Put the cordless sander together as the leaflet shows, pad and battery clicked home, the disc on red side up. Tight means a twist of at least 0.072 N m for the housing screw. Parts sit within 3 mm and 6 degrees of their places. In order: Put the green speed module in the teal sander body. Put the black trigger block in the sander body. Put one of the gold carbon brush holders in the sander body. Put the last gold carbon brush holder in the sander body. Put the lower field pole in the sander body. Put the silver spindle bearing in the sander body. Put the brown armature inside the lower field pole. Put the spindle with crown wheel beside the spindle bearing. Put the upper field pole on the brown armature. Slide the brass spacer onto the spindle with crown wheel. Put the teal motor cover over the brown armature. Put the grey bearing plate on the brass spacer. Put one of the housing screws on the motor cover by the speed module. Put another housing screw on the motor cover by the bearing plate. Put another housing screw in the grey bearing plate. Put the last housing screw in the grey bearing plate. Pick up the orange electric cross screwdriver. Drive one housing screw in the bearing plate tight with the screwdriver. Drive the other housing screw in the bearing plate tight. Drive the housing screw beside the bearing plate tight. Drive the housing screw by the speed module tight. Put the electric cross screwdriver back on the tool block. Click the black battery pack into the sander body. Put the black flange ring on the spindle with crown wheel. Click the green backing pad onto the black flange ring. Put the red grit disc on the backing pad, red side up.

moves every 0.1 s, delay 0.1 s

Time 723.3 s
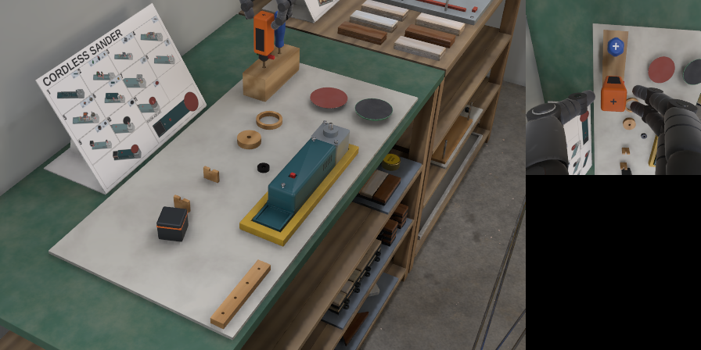C539 R500729695501600500586500449061t500457676i515541678m485541678e602607706

R502535499e492517498
R501527499
R501517499
R501510499
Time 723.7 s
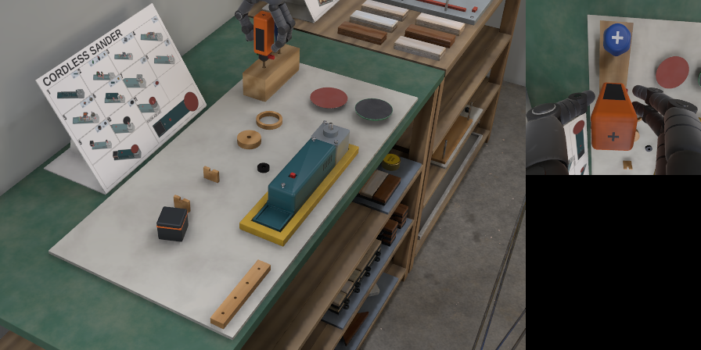C539 R500745695501600500586500449061t500457676i515541678m485541678e598613705

R501503499
hold
hold
hold
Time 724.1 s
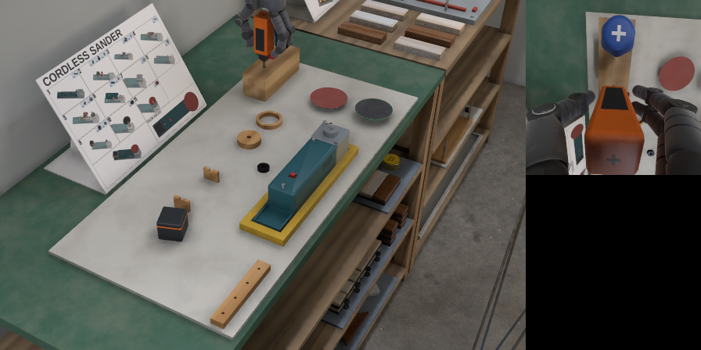C539 R500748696500600500586500449061t500457676i515541678m485541678e598614705

Rt500505500i500495500m500496500
hold
Rt500505500i500495500m500496500
Rt500505500i500495500m500496500
Rt500505500i500495500m500496500
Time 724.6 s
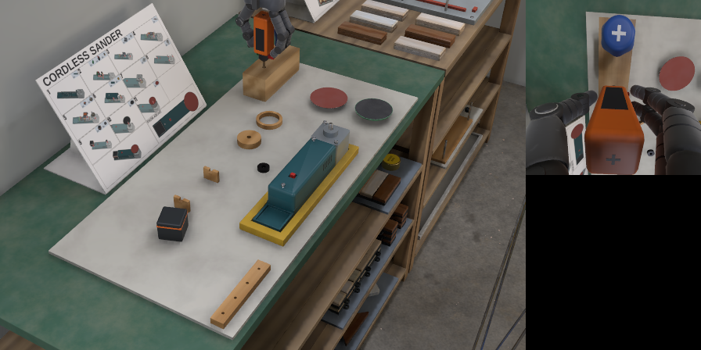C539 R500747695500600500586500449053t500462677i515537678m485538678e598614705

Rt500505500i500495500m500496500
Rt500505500i500495500m500496500
Rt500505500i500495500m500496500
Rt500505500i500495500m500496500
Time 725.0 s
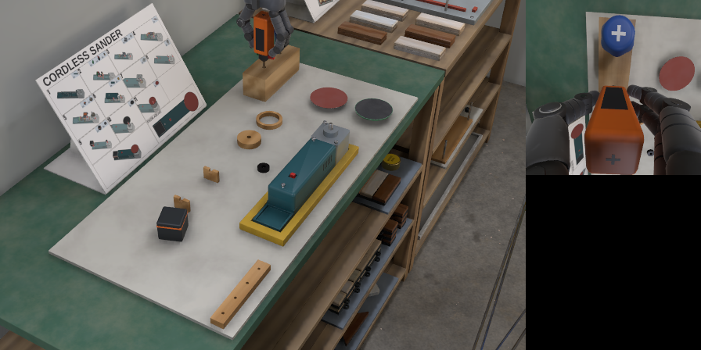C539 R500747695500600500586500449042t500468677i515531678m485533678e598614705

Rt500499500i500499500m500496501
Rt500501499m500501500
Rt500514496i500489497m500491498
Rt500528490i500479493m500482494
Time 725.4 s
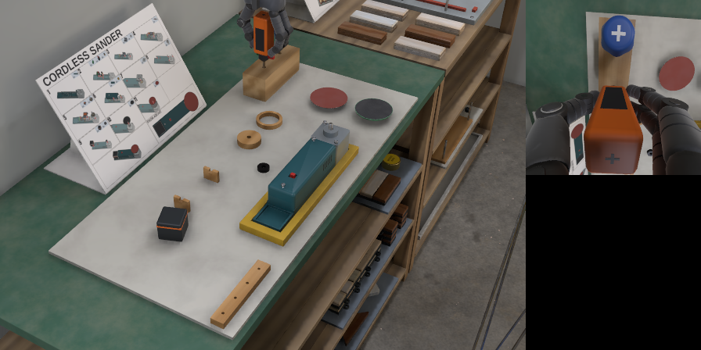C539 R500747695500600500586500449040t500468677i515530679m485531678e598614705

Rt500536484i500471489m500474490
hold
Ri500471489m500473490
Rm500473491
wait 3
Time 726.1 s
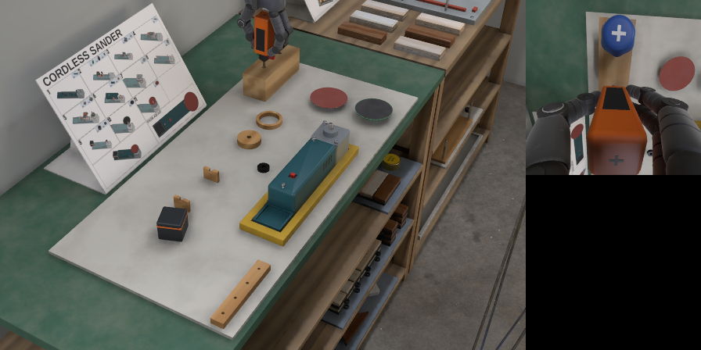C539 R500748695500600500586500449035t500472676i515529678m485530678e598614705

R501497498
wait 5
R501493498
R501488498
R501479498
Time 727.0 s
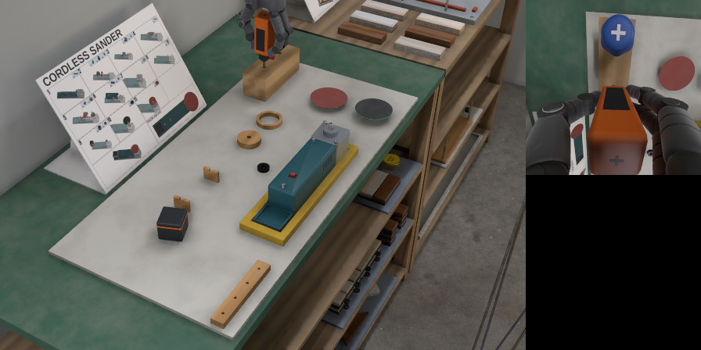C539 R500747695500600501586500449035t500472676i515529678m485530678e599614705

R501473499
R501467499
R501464498
R501467498
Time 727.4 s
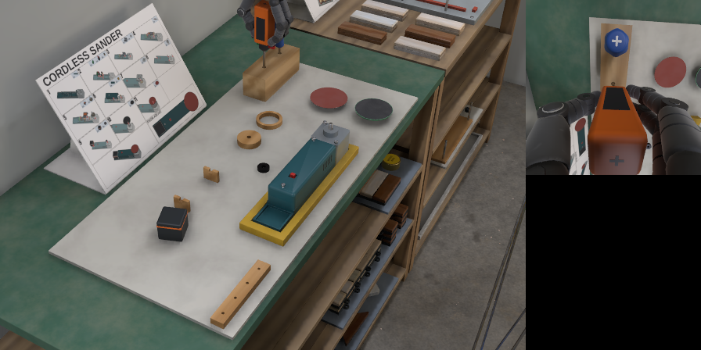C539 R500736695500600501586501449035t500472676i515529678m485530678e602609706

R501473499e499491499
R501484499e498494499
Re496498498
hold
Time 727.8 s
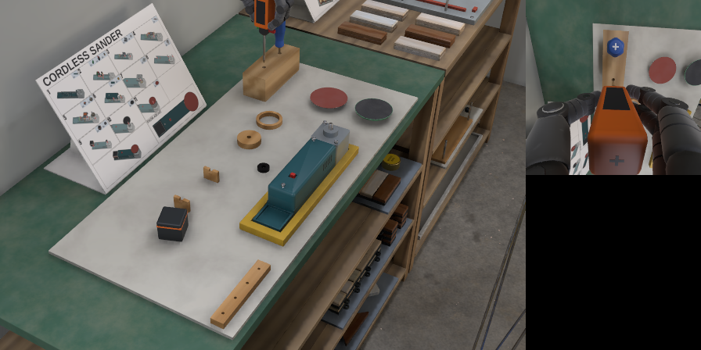C539 R500727695500600501586500449035t500472676i515529678m485530678e603606707

hold
R507496486
R515496472
R523496458
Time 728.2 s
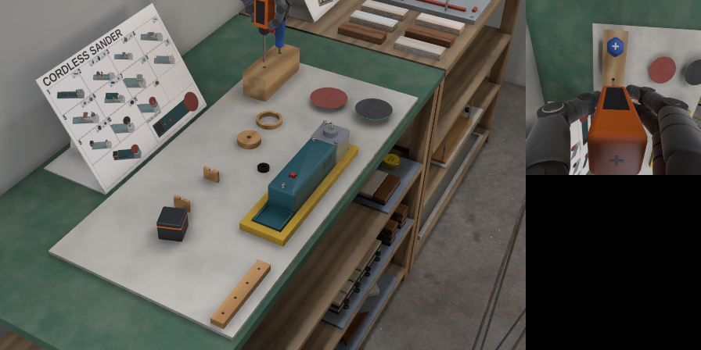C539 R501728694500600500586500449035t500472676i515529678m485530678e603606707

R528496450
R531496445499500499500e509501504
R530496444e503499501
R530497444e502500501
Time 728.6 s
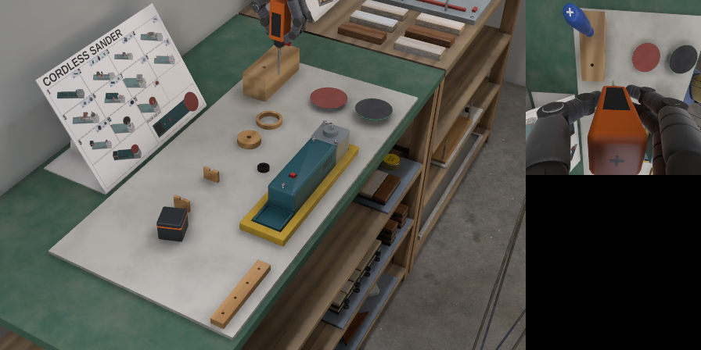C539 R513727672500600501586501449035t500472676i515529678m485530678e608606709

R530497445e500502500
R530496444e496502498
R530497445e493502497
R531496444499499499500e490501496
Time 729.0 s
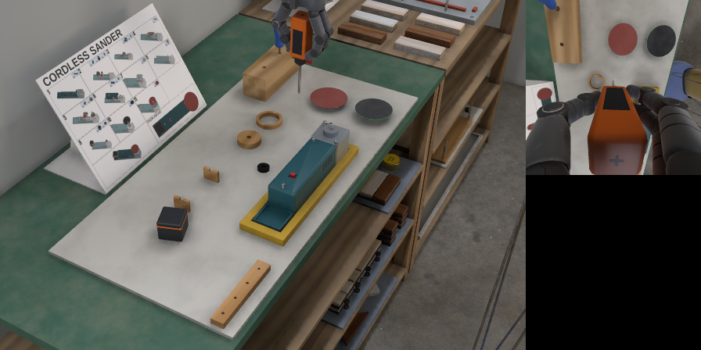C539 R523726653500600501586501449035t500472676i515529678m485530678e608606709

R529496446e489502496
R522499459499500499500e490504496
R515501473e493505497
R507499487e497500499
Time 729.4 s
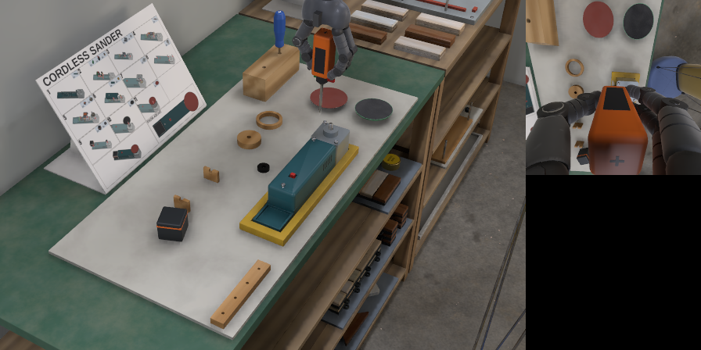C539 R535726631500600501587500450035t500472676i515529678m485530678e602607706

R504499495499500499500
hold
R501498499
hold
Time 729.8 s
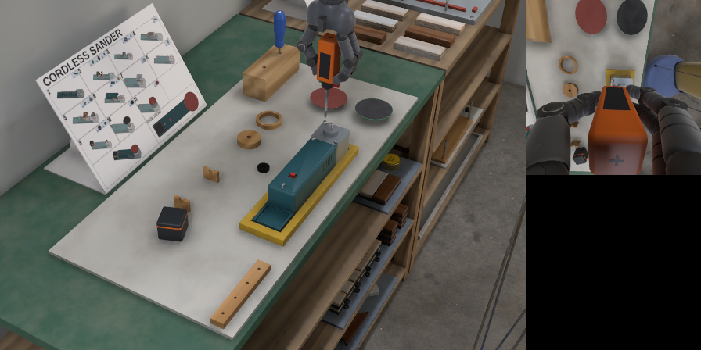C539 R537727629501600500586499450035t500472676i515529678m485530678e602606706

hold
hold
R500498499t500533486m500472490
hold
hold
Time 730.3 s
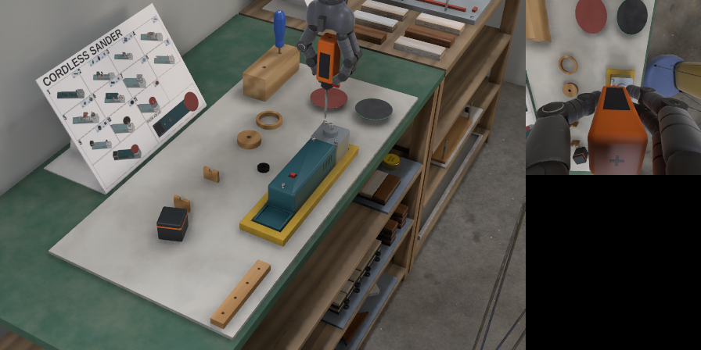C539 R536727629501600500586499450035t500472676i515529678m485530678e601606706

hold
R501499498
R501501498
R501502499
R501501499
